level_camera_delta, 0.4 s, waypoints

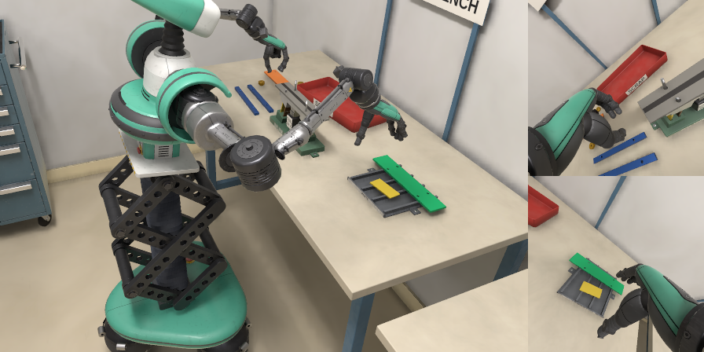R 321 680 1138, 1 100 0, 92 -1 40, 96, tips 15 -12 123, 21 106 124, 4 106 125, -13 107 122, -28 104 102. L 59 716 1669, 1 100 0, -92 1 -40, 27, tips 15 -25 124, 23 -68 126, 6 -68 126, -10 -41 66, -21 -39 59. Base. Camera 1750, 1 58 81, 100 -2 0

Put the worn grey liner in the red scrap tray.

R500500500500500500500 L563466367500499500501t500500500i500500500m500500500r500500500l500500500 B500500500
